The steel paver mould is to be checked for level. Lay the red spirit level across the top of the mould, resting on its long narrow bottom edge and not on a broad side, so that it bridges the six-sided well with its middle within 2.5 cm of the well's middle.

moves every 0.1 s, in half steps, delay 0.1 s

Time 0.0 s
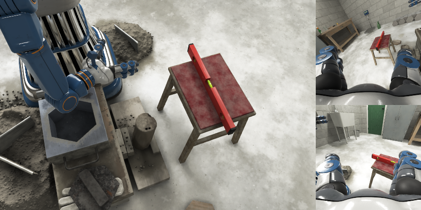C562 R473674386564507577576505436115t500428616i515570617m485570617e428595362 L468667537569507428431535437114t500572616i515429617m485429617e386607604

hold
R500504500 L500504500
R500514500e500514500 L500514500e500514500
R500528500e500528500 L500528500e498530501
R500540500e500542500 L500540500e500542500
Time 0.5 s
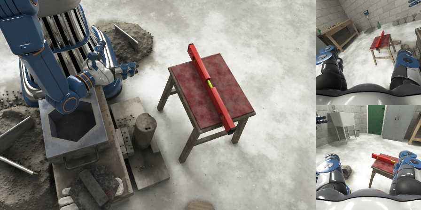C562 R473676386564507577576505436115t500428616i515570617m485570617e428597362 L468670537569507428431535437114t500572616i515429617m485429617e386608604

R500550500e501550502 L500548500e502546499
R500552500e499554503 L500552500e503550498
R500544500e498546501 L500546500e502544499
R500538500e500538500 L500540500e500540500
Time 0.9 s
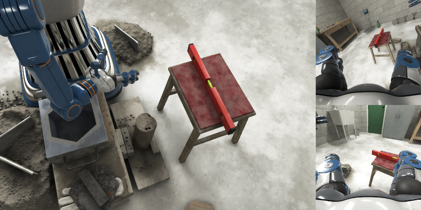C562 R473686386564507577576506436115t500428616i515570617m485570617e428608362 L468679537569507428431535437114t500572616i515429617m485429617e386618604

R500538500e500538500 L500538500e498540501
R500540500e500540500 L500540500e498540501
R500540500e500540500 L498540501e500540500
R500540500e500540500 L500538500e500540500
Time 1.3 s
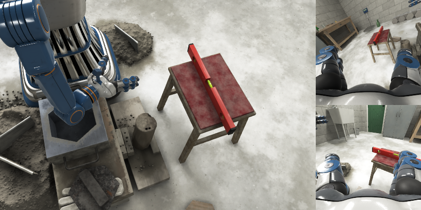C562 R473696386564507577576505436115t500428616i515570617m485570617e428617362 L468690537569507428431535437114t500572616i515429617m485429617e386627604

R500538500e500540500 L500538500e500540500
R500536500e500536500 L500536500e500538500
R500526500e501526497 L500528500e498530504
R500514500 L500514500e498516504
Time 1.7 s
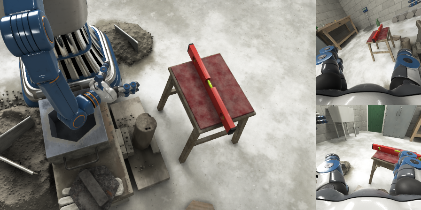C562 R473704386564507577576505436115t500428616i515570617m485570617e428625362 L468698537569507428431535437114t500572616i515429617m485429617e386636604

hold
hold
hold
hold
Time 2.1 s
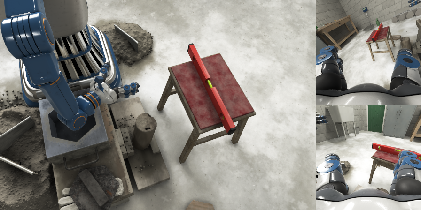C562 R473705386564507577576505436115t500428616i515570617m485570617e428627362 L468699537569507428431535437114t500572616i515429617m485429617e386638604

R511500505502502511500i500499500m500499500
R522500512503504522500t500506500i500493500m500493500
R537500519503506534500t500512500i500488500m500488500
R550500525504510543500i500489500m500489500
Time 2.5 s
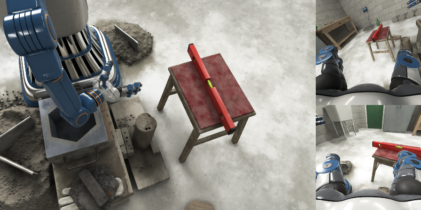C562 R477705388564513575574515434112t500431617i515566618m485566618e430624362 L468699537569507428431535437114t500572616i515429617m485429617e386638604

R556500527503512548500t500510499i500490499m500490499
R559500528501512549500t500510499i500490499m500490499
R560500530499514549500t500511500i500489500m500489500
R563500530499516549500t500512500i500488500m500488500
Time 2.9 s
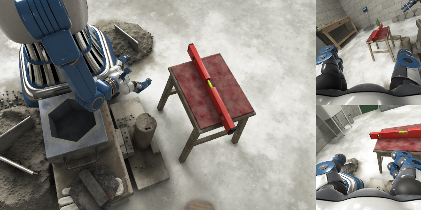C562 R489705394562535570557541429086t500444616i515553617m485553617e441612365 L468699537569507428431535437114t500572616i515429617m485429617e386638604

R566500531496518548500t500512500i500488500m500488500
R567502532492520546500t500512500i500489500m500489500
R570504533491524544500t500504500i500497500m500497500
R570504533490528543500t500501500i500499500m500499500
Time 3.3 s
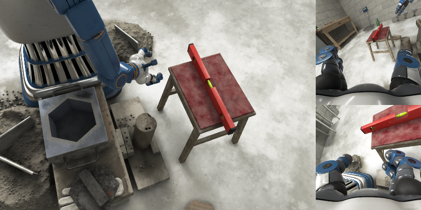C562 R504706401555559559529553420061t500458616i515541618m485541618e454600374 L468699537569507428431535437114t500572616i515429617m485429617e386638604

R570504533488530539500t500502500i500499500m500499500
R571506532488534537500t500508499i500494499m500494499
R570506530488538532500t500502500i500498500m500498500
R569508531487540528500t500504499i500496499m500496499
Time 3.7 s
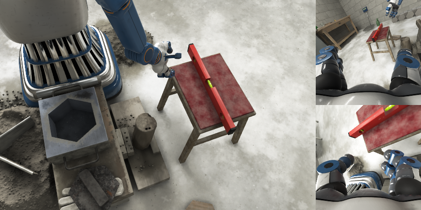C562 R520707409546579541492550414055t500461616i515539617m485539617e465593386 L468699537569507428431535437114t500572616i515429617m485429617e386638604

R568510530487544523500t500499500i500499500m500499500
R568512527487546520500e544504562
R563514526488546518500e553508585
R561516524488548515500
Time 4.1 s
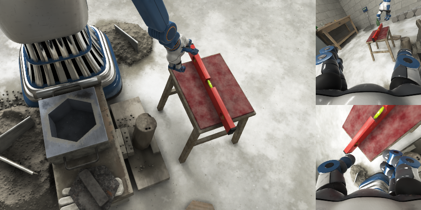C562 R534710415542589518456537418053t500462616i515537617m485537617e475593399 L468699537569507428431535437114t500572616i515429617m485429617e386638604

R559518521489550512500
R557520517488550508500
R552522514489550505500
R545526511489548502500
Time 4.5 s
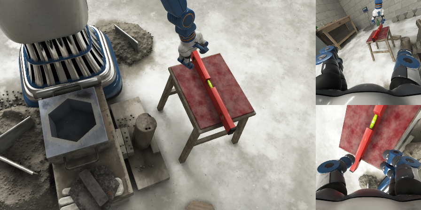C562 R545714420537593499428527436053t500461616i515537617m485537617e485597420 L468699537569507428431535437114t500572616i515429617m485429617e386638604

R535528506491544501500
R524526501493536500500
R515520497494526499500
R508514497497518499500
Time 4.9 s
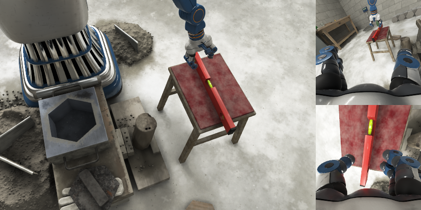C562 R554720422531593480410523463053t500461616i515537617m485537617e489607434 L468699537569507428431535437114t500572616i515429617m485429617e386638604

R504506499
R502502499499502498500
hold
R500500500500500500500
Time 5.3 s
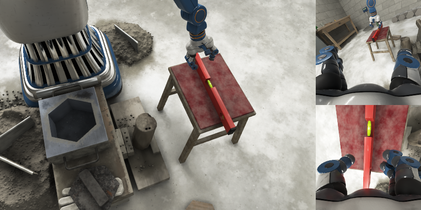C562 R554721421530593478408523469053t500461616i515537617m485537617e489610436 L468699537569507428431535437114t500572616i515429617m485429617e386638604

hold
hold
R504512495t500503500i500498500m500498500
R508526490t500505500i500495500m500495500
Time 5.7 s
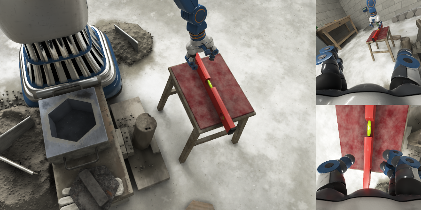C562 R555721421530593478408523469053t500461616i515537617m485537617e489611436 L468699537569507428431535437114t500572616i515429617m485429617e386638604

R510540486
R514548486502500499500t500505500i500496500m500496500
R516552485t500505500i500496500m500496500
R516548485t500505500i500496500m500496500
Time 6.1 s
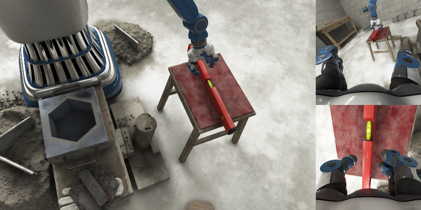C562 R557731418530593478408523469044t500466616i515533617m485533617e489621433 L468699537569507428431535437114t500572616i515429617m485429617e386638604

R514540488t500505500i500496500m500496500
R511534491t500505500i500496500m500496500
R508526494t500505500i500496500m500496500
R505516497t500505500i500496500m500496500
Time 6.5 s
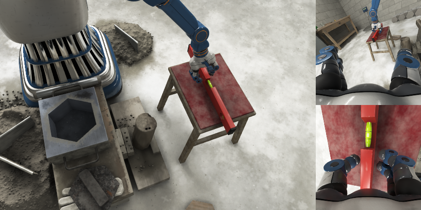C562 R560739416530593478408523469035t500471616i515529617m485529617e486637430 L468699537569507428431535437114t500572616i515429617m485429617e386638604

R503508498t500505500i500496500m500496500
Rt500505500i500495500m500495500
R500498500t500505500i500495500m500495500
Rt500505500i500495500m500495500
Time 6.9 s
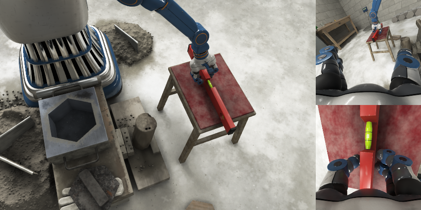C562 R561741416530593478408523469024t500477616i515524617m485524617e484643430 L468699537569507428431535437114t500572616i515429617m485429617e386638604

Rt500499500i500495500m500495500
Rt500499500i500495500m500500499
Ri500497500m500500499
Rt500509497i500497498m500495498
Rt500514493i500493496m500490496
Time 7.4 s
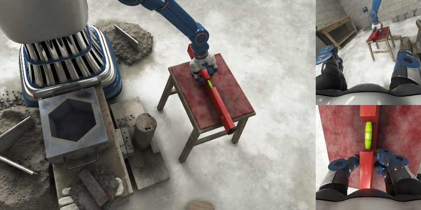C562 R561741416530593478408523469022t500477617i515520618m485523617e484642430 L468699537569507428431535437114t500572616i515429617m485429617e386638604

Rt500518490i500489493m500486494
R500498500i500488493
R501488502t500514491
R501476502t500513492i500487493m500486493
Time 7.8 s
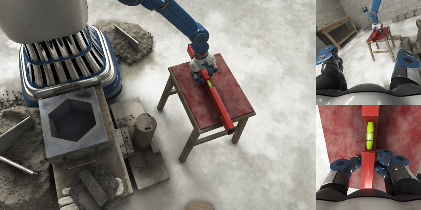C562 R561741416530593478408523469017t500482615i515520617m484522617e484642430 L468699537569507428431535437114t500572616i515429617m485429617e386638604

R502462499m501486493
R499452498
R500452500i502485492
R500458500
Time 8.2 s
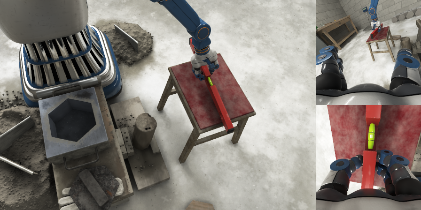C562 R561733416531593479408523469016t500482615i514521618m483521617e487632429 L468699537569507428431535437114t500572616i515429617m485429617e386638604

R500468500
R500478500
R500488500
hold
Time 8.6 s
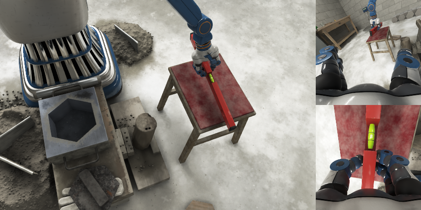C562 R561728416530593479408523469016t500482615i514521618m483521617e488624428 L468699537569507428431535437114t500572616i515429617m485429617e386638604

Rt500512493i502485491m504487494
hold
hold
Re498498494
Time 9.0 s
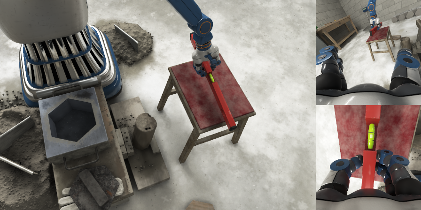C562 R561728416530593479408523469016t500482615i514521618m483521617e488624428 L468699537569507428431535437114t500572616i515429617m485429617e386638604

Re495500482
Re496504479
Re493506476
Re492508474
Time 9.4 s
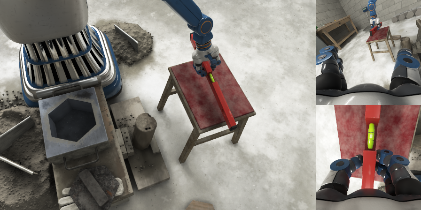C562 R561728416530593479408523469016t500482615i514521618m483521617e487624425 L468699537569507428431535437114t500572616i515429617m485429617e386638604

Re491508475
R492494498
R476490492497498499500e497470478
R452484486
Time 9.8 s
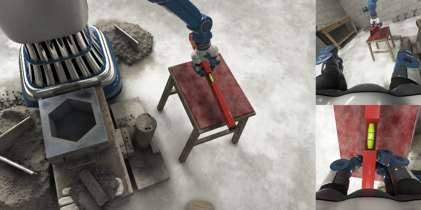C562 R559727415530593479408523469016t500482615i514521618m483521617e486626420 L468699537569507428431535437114t500572616i515429617m485429617e386638604

R428480478496500501500
R411478475494500502500
R402480471493500504500
R399482471493502504500
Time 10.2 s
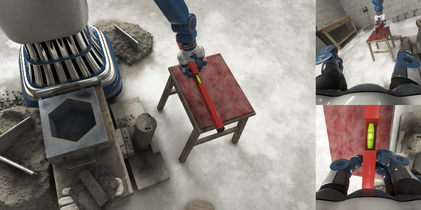C562 R543724410530592476408521467016t500482615i515521617m483521617e486611416 L468699537569507428431535437114t500572616i515429617m485429617e386638604

R399484471493502504500e484452472
R398486472493500504500t499511494i502485491m504487493
R398488469492500506500
R399490471492500506500
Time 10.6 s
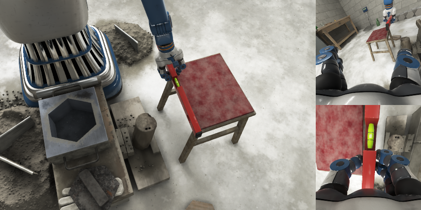C562 R523721404527592473407518467016t500482615i515521617m483521617e482599410 L468699537569507428431535437114t500572616i515429617m485429617e386638604

R401492470492500506500
R399494471492500506500
R399494471493500504500
R399494471493500504500
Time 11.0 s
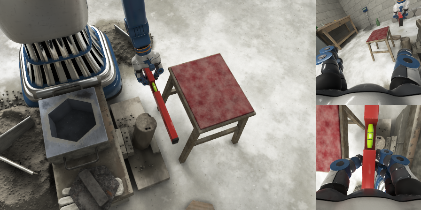C562 R498720397523592467407511466016t500481615i515520617m484521617e476595400 L468699537569507428431535437114t500572616i515429617m485429617e386638604

R398496469492500503500
R399498471492500503500
R399500471493500504500
R399502471493500504500t499512493i500485491m505488493
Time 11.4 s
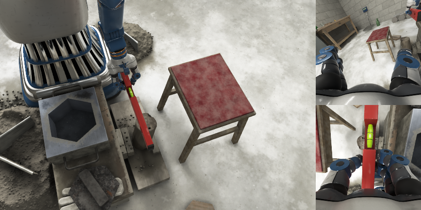C562 R476719390521591463407507465016t500481615i515520617m484520617e469595390 L468699537569507428431535437114t500572616i515429617m485429617e386638604

R398504472
R399506471
R399508471498500501500
R399510471
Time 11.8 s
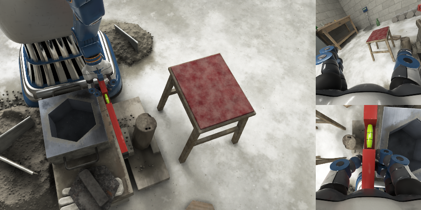C562 R454721383519590462406505465016t500481615i515519617m485520617e461600380 L468699537569507428431535437114t500572616i515429617m485429617e386638604

R400514472
R406516474
R417520476
R430522477
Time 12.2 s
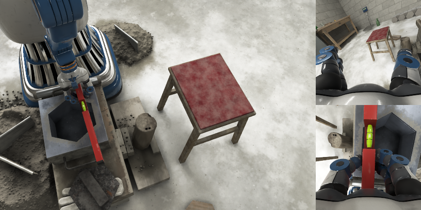C562 R433725377519590461406505465016t500481615i516519617m485520617e448607369 L468699537569507428431535437114t500572616i515429617m485429617e386638604

R444524484
R459524489
R474520493
R485514495
